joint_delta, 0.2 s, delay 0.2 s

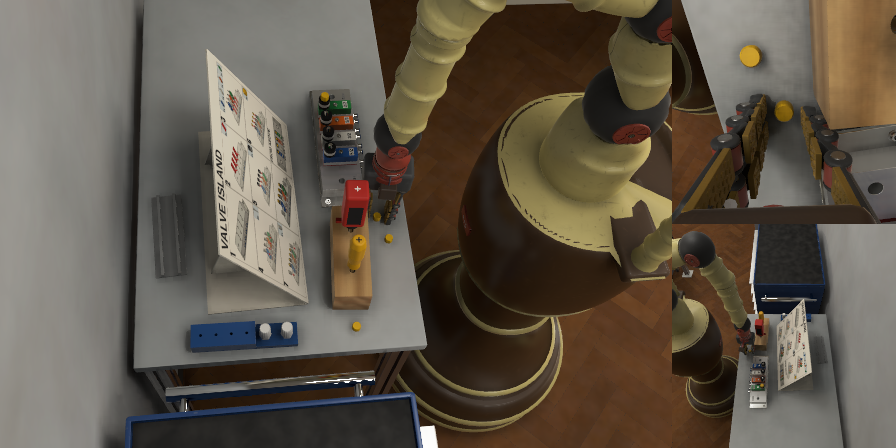R joints 8 10 54 110 -1 6 -89, 371 -49 22, 0 0 -100, 99 -14 0, 31. Torso joints 313. Base. Camera 616 617 1280, -11 -45 -89, -99 10 7

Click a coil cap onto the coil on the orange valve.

R500501500499496501503482
